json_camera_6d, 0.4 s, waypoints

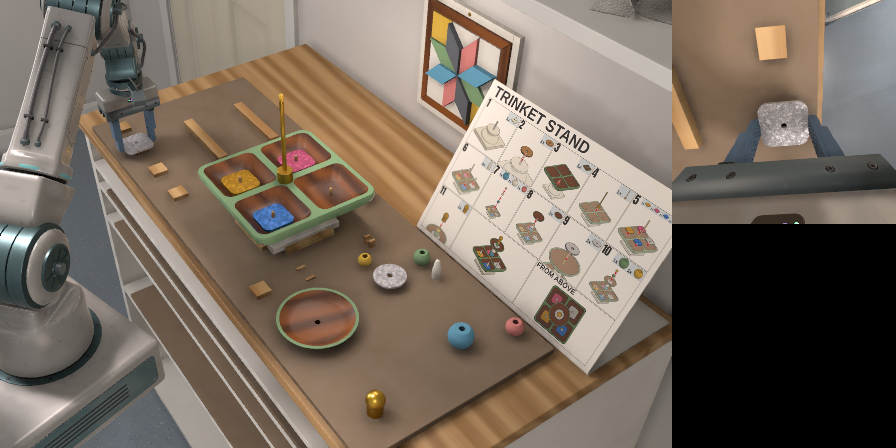R -407 -172 1672, 0 76 65, -83 36 -43, 57. Base. Camera 995, 0 -76 -65
{"arm": {"position": [-0.407, -0.172, 1.672], "rotation": [0.562, 0.536, -0.630, -0.827, 0.362, -0.429], "gripper": 0.057}, "base": [0.000, 0.000, 0.000]}

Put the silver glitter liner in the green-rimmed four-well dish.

{"arm": {"position": [-0.348, -0.192, 1.633], "rotation": [0.561, 0.537, -0.630, -0.828, 0.361, -0.430], "gripper": 0.047}, "base": [0.000, 0.000, 0.000]}
